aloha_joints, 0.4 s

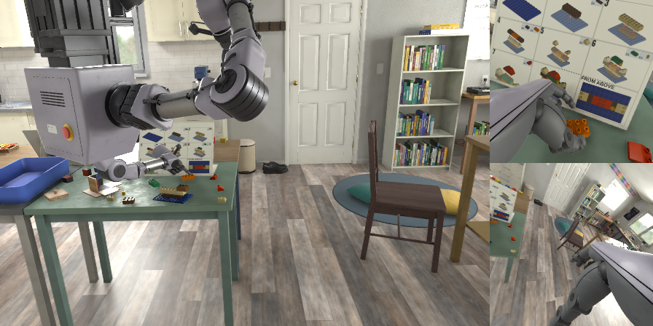R joints 53 99 123 -74 98 -147, 278 -354 565, 0 0 -100, 100 0 0, 96, tips 15 -12 123, 26 105 124, 5 106 125, -16 106 122, -40 102 103. L joints 23 1 63 -21 -41 92, 677 312 43, 58 -36 -73, -42 -90 11, 34, tips 15 -12 124, 23 -79 126, 5 -44 74, -11 -40 66, -27 -38 59. Torso joints 737. Base. Camera -571 -1009 668, 76 57 -31, 59 -81 -3
[0.402, 0.021, 1.104, -0.369, -0.713, 1.610, 0.36, 0.015, -0.012, 0.124, 0.023, -0.079, 0.126, 0.005, -0.044, 0.074, -0.011, -0.040, 0.066, -0.027, -0.038, 0.059, 0.920, 1.722, 2.150, -1.295, 1.719, -2.562, 1.00, 0.015, -0.012, 0.123, 0.026, 0.105, 0.124, 0.005, 0.106, 0.125, -0.016, 0.106, 0.122, -0.040, 0.102, 0.103, 0.737, 0.000, 0.000, 0.000]

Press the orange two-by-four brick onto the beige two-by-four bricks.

[0.408, 0.020, 1.045, -0.394, -0.664, 1.642, 0.30, 0.015, -0.017, 0.124, 0.022, -0.074, 0.126, 0.005, -0.044, 0.074, -0.011, -0.040, 0.066, -0.027, -0.038, 0.059, 0.920, 1.723, 2.150, -1.295, 1.718, -2.563, 1.00, 0.015, -0.012, 0.123, 0.026, 0.105, 0.124, 0.005, 0.106, 0.125, -0.016, 0.106, 0.122, -0.040, 0.102, 0.103, 0.737, 0.000, 0.000, 0.000]
